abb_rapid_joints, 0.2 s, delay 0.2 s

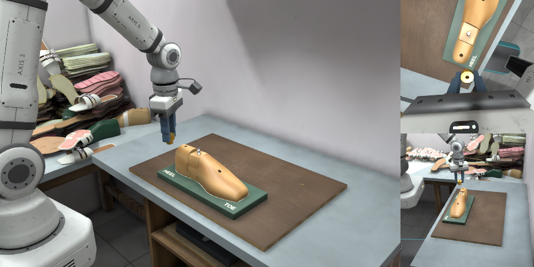R joints 10 12 122 1 46 -118, 467 -72 142, 0 1 -100, -95 -30 0, 29. Torso joints 494. Camera -254 -734 568, 73 56 -40, 60 -80 -4
MoveAbsJ [10.3,12.4,121.9,0.7,45.9,-118.1], vmax, fine, tool0;
g_MoveTo 28.5;
Set_torso [493.6];

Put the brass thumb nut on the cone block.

MoveAbsJ [18.6,14.7,115.7,-0.1,49.9,-155.1], vmax, fine, tool0;
g_MoveTo 0.0;
